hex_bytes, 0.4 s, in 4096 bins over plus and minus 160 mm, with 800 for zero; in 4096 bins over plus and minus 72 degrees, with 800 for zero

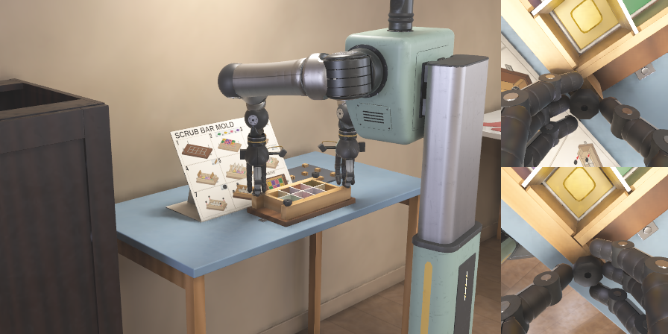R 315 718 2258, 1 100 1, -8 -1 100, 25, tips 0 -19 145, 23 13 146, 0 24 147, -23 11 147. L 17 717 2179, 0 100 0, 5 0 -100, 26, tips 0 23 145, 23 -11 147, 0 -20 147, -23 -12 146. Base. Camera 1638, 0 28 96, 100 1 0

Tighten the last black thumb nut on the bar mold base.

8118007FC80E7F7C15F3C8009807428007647B18007257B68007457A57F78038078047FEC11F598006787428008BE7A28008E27AE8008A07AE800800800
